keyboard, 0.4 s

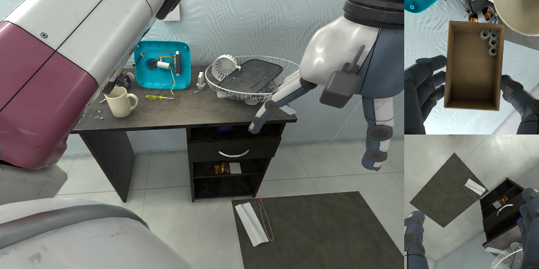R 153 197 190, 0 100 0, -83 0 56, 126, tips 0 -75 145, 23 74 147, 0 74 147, -23 74 147. L -351 317 625, -44 33 84, -56 62 -54, 68, tips 0 45 145, 23 -40 147, 0 -40 147, -23 -40 147. Camera 1259, 0 72 70, 100 0 0

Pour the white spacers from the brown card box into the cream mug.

L> d11 f4 s11 i9 e3 j9 x15
